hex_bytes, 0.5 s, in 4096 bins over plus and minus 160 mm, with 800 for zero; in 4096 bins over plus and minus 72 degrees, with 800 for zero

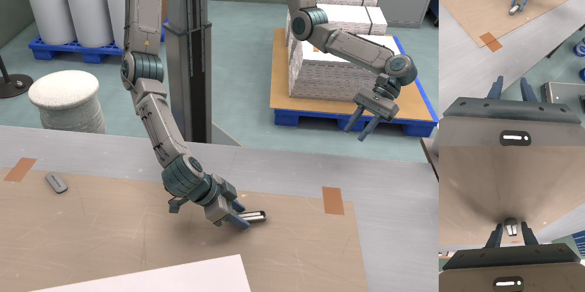R 59 736 595, 63 77 10, -16 0 99, 40. L 386 678 848, -56 71 -44, -62 -1 78, 37. Camera 754, 1 65 76, 100 -1 0

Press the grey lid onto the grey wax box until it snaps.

7B78DC4AF811950819183800800800800800800A90
